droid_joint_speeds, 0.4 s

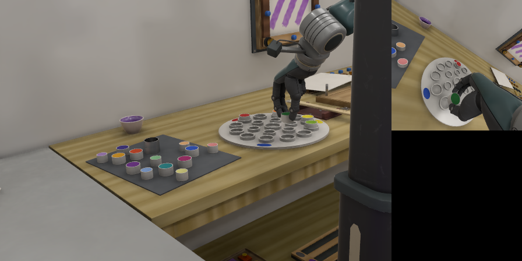R joints 39 57 -99 122 -6 -67 100, 353 -152 75, 0 1 -100, 100 -6 0, 23, tips 15 29 124, 23 67 125, 6 67 125, -10 41 57, -22 41 51. Torso joints 871. Base. Camera -471 439 372, 87 -37 -31, -41 -91 -7

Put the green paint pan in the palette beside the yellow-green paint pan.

[-0.06, 0.17, 0.00, -0.19, -0.10, 0.34, 0.10, 0.91, 0.000, 0.000, 0.000, 0.000, 0.000, 0.000, 0.000, 0.000, 0.000, -0.001, 0.003, -0.001, 0.000, 0.000, 0.000, -0.001, 0.000, 0.000, 0.000]
